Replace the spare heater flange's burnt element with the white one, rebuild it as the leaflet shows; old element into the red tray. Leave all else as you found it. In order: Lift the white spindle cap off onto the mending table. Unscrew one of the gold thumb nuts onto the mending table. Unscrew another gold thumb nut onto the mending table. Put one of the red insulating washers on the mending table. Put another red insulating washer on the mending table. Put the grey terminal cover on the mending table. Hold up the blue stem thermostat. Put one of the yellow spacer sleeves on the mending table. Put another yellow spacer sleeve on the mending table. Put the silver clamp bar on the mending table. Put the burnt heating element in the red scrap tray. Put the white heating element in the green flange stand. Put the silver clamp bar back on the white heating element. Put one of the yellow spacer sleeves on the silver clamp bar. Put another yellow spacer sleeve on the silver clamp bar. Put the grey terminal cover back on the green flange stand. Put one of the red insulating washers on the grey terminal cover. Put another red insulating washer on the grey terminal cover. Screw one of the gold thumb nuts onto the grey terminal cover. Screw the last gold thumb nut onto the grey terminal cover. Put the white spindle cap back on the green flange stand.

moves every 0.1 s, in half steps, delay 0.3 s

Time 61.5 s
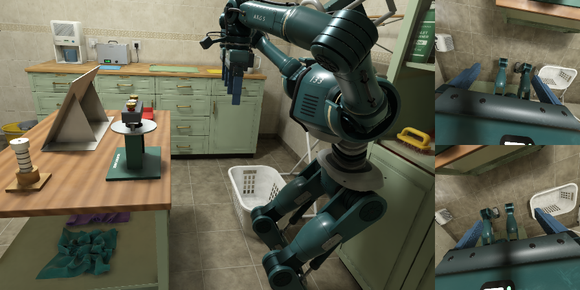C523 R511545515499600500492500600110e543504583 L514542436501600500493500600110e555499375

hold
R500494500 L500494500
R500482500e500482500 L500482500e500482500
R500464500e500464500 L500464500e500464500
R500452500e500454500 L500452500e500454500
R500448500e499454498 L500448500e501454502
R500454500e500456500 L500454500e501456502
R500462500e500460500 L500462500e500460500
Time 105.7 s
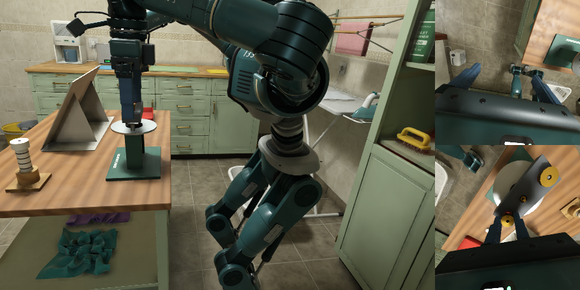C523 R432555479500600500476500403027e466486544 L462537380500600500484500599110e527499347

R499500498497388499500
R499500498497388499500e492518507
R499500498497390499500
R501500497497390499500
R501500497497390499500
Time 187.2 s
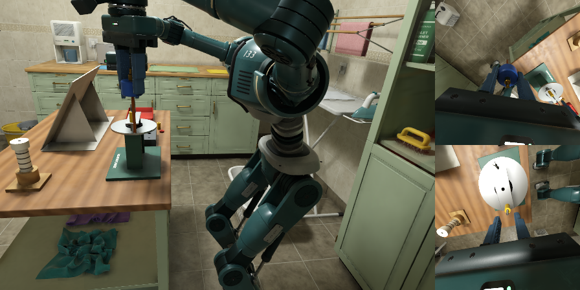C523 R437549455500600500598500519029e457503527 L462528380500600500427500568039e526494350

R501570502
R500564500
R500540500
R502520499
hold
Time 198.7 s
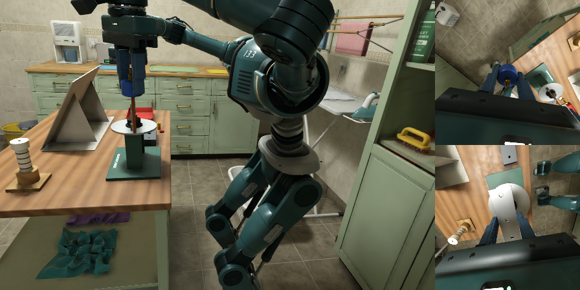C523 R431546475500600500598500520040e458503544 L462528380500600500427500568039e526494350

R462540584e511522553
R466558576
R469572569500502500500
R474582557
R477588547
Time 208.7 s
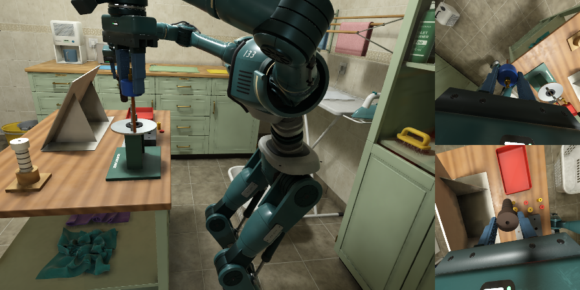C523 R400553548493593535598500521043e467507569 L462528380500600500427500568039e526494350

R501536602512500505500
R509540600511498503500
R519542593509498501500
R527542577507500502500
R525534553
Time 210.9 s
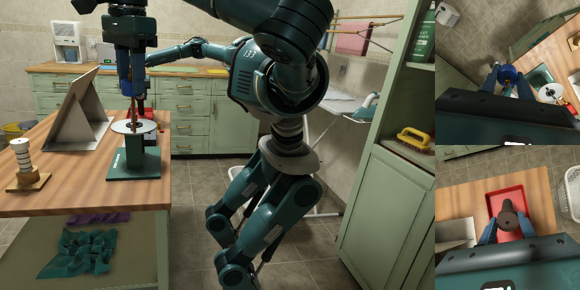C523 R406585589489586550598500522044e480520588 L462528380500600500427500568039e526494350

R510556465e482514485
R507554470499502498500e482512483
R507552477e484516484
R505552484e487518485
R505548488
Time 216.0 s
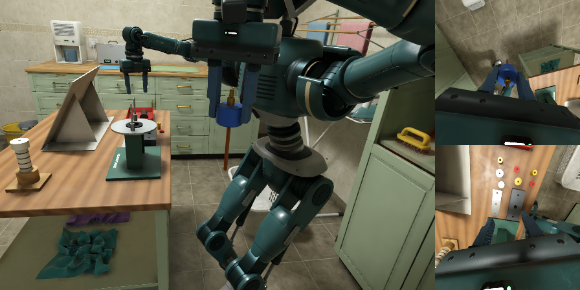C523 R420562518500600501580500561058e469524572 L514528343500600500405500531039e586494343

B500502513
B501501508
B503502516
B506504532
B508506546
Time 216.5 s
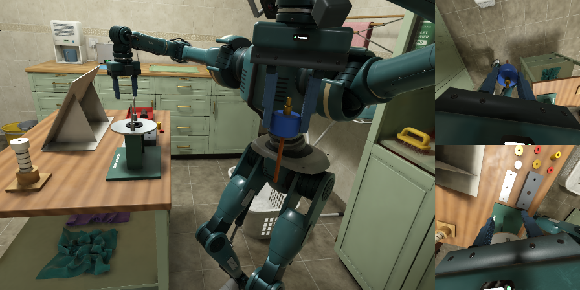C523 R417562503500600501574500568058e461524562 L527528339500600500402500522039e599494345

B509507557
B510508565
B512509571
B512509572
B512509572
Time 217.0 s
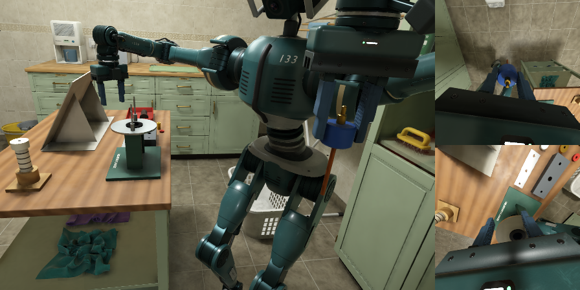C523 R411562472500600500560500580058e444524538 L550528330500600500400500504039e619494349

B511509569
B510508561
B509506551
B507505539
B504503525
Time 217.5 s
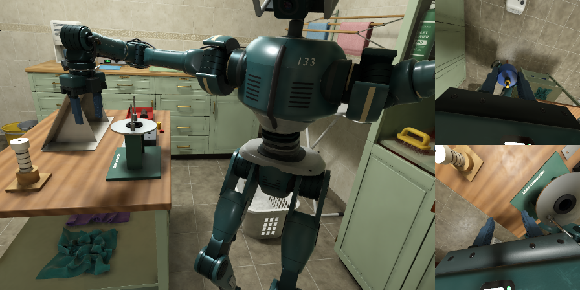C523 R414562426500600501538500593058e429524498 L584528325500600500402500478039e646494361

B501501511
hold
hold
hold
hold
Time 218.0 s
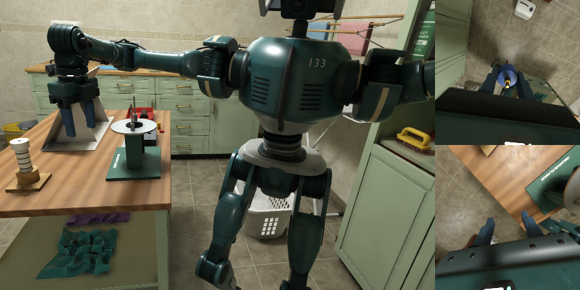C523 R417562412500600500530500595058e426524485 L595528325500600500405500470039e654494366

hold
hold
R486494502
R469490508
R441494513
R414500519
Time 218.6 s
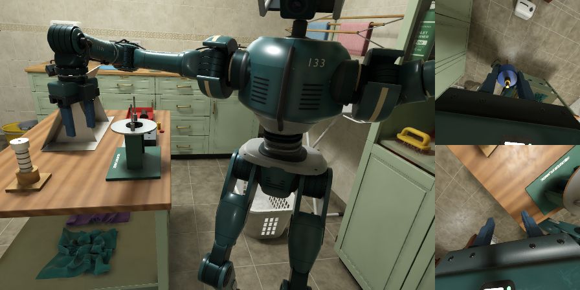C523 R417562412500600500530500595058e426524485 L595528325500600500405500470039e654494366

R396506523
R392512524500502500500
R392516524
R392518524
R396520523
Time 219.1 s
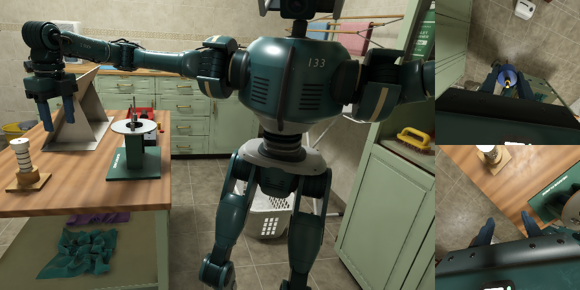C523 R396562417500600500530500595058e425523483 L595528325500600500405500470039e654494366

R406522522
R432520516
R457516510
R480510502
hold
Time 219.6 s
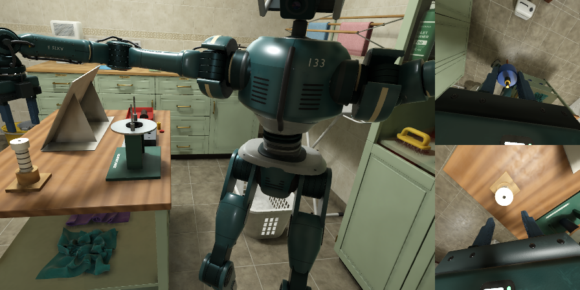C523 R369567423501600500531499595058e423521473 L595528325500600500405500470039e654494366

hold
hold
hold
hold
hold
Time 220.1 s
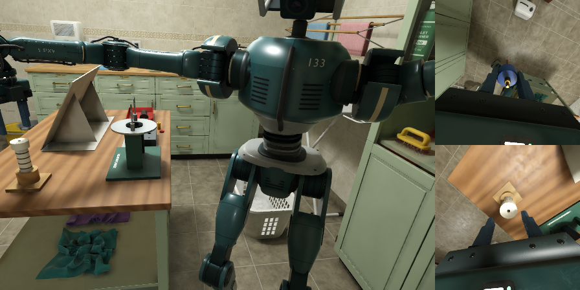C523 R366569423500600500531500595058e423521471 L595528325500600500405500470039e654494366

R497500499
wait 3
R501510502
R501522504
R500540506
R500552506
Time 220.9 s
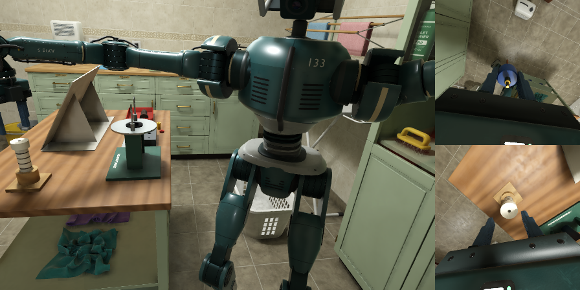C523 R365569423500600500531500595058e423521471 L595528325500600500405500470039e654494366

R501546504
R501528502
R501512502
R500504500
hold
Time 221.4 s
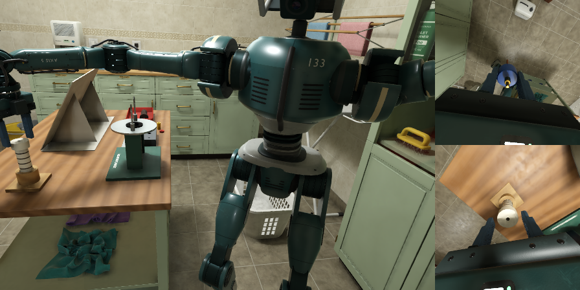C523 R365579424500600501531499595058e423523473 L595528325500600500405500470039e654494366

R500500500498502501460
R500500500498502501460
R500500500500500500460
R500500500500500500460
R500500500500500500490
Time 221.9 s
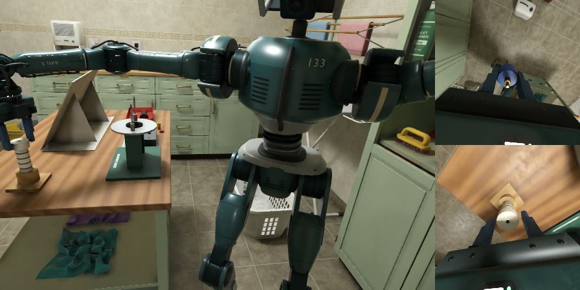C523 R365580424500600500531500595049e423524473 L595528325500600500405500470039e654494366

R500500500500500500490
R500500500500500500490
hold
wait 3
R500486500
R500470500
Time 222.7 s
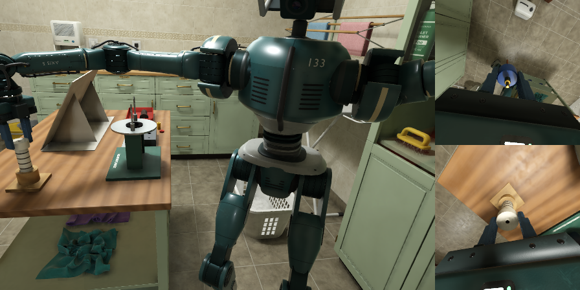C523 R365580424500600500531500595043e423524473 L595528325500600500405500470039e654494366

R499452498
R500440500
R502436499e500482494
R509436501
R530436509
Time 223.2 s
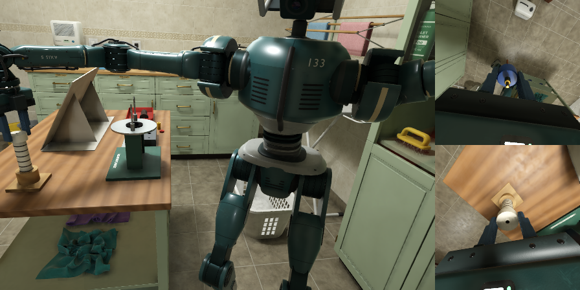C523 R365571424500600500531500595043e423522473 L595528325500600500405500470039e654494366

R555436520
R573438525
R577446526
R559464519
R535480512
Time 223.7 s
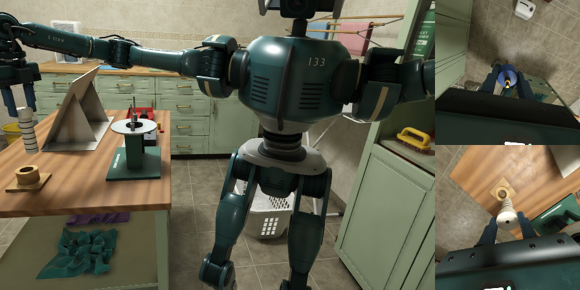C523 R376554428499600500531501595043e425522481 L595528325500600500405500470039e654494366

R521490506501498497500
R519490507
R519490507
R519490507
R519488507
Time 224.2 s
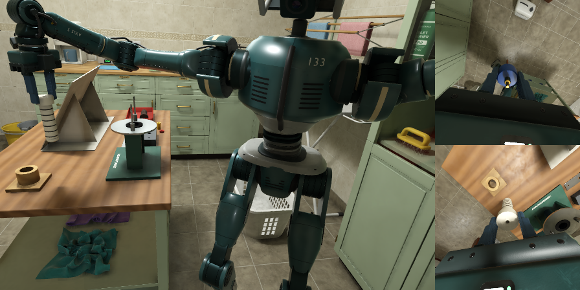C523 R386549432500600500531500595043e427523487 L595528325500600500405500470039e654494366

R521488506e507492515 Le498500501
R521488506e509488516
R538480513e513480527 Le498498501
R566466521e525474545
R585460529e533470557
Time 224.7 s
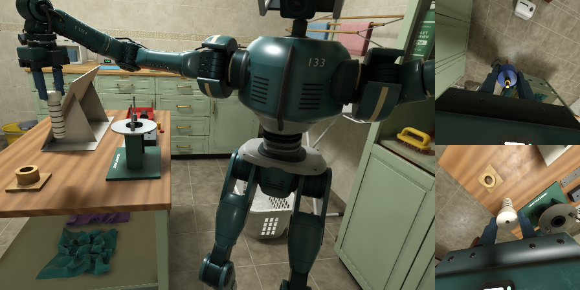C523 R391546433500600500531500595043e428523491 L595528325500600500405500470039e654494366

R589462530e534470554
R573474525e531474545
R550486518e526478534
R529496512e517486522
R512498505e510490512
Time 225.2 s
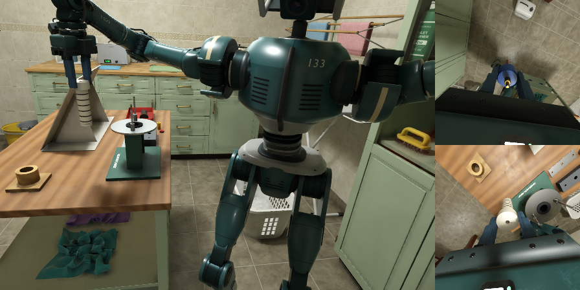C523 R411538440499600500531500595043e436515504 L595528325500600500405500470039e654494366

Re503496503
hold
hold
B499500496
B497498486
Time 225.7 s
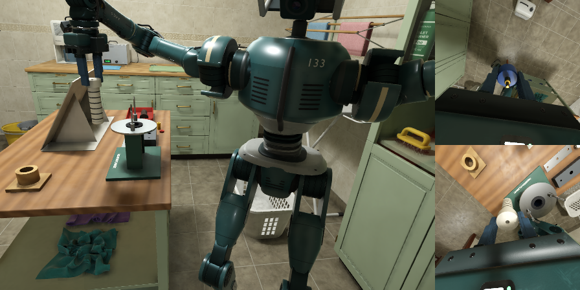C523 R415538442500600500531500595043e438513506 L595528325500600500405500470039e654494366

B495496472
B493495458
B490494447
B488493437
B487492431
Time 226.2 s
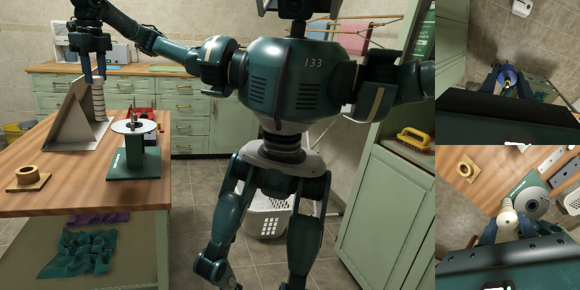C523 R414538455500600500538500593043e442513518 L585528325500600500403500478039e646494361

B486491428
B486491428
B487492431
B489493437
B490494447
